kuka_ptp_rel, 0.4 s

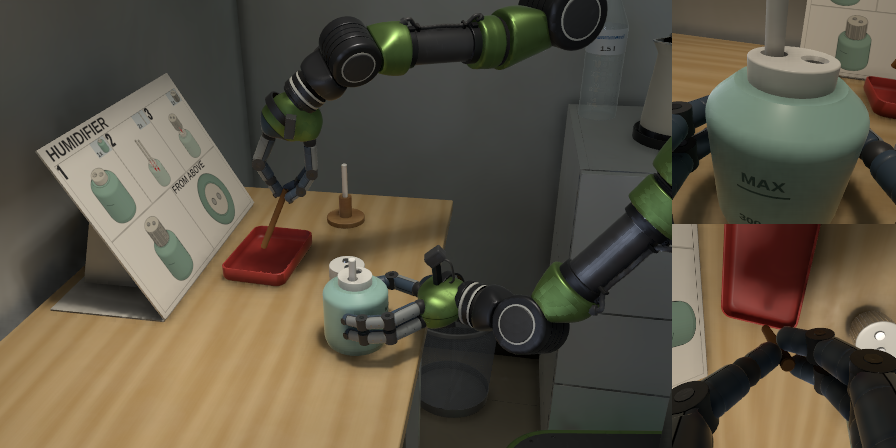R joints -23 14 79 -24 -48 -152, 621 -46 159, 16 -4 -99, -99 -4 -16, 0, tips 0 -10 145, 12 4 145, -12 10 147. L joints -5 -2 41 134 -56 -59, 508 123 55, 99 -4 -11, -4 -100 0, 82, tips 0 51 145, 12 -49 146, -12 -49 146. Torso joints 753. Base. Camera 475 941 589, 6 -89 -44, -100 -5 -4

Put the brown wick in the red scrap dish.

R: PTP_REL {A1 3.20, A2 -0.53, A3 -2.18, A4 1.24, A5 6.83, A6 -1.63}
L: GRIP(67.3)
